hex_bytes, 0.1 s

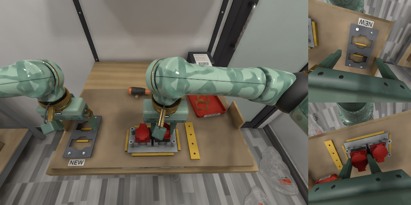R 27 394 222, -1 100 1, -100 -1 -1, 44. L -255 411 242, -1 100 0, -100 -1 -1, 104. Base. Head 0 50. Camera 499, 0 77 64, 100 0 0

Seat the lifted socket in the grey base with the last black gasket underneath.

8037FA820800800800B058008008008008008000D2800800800800800
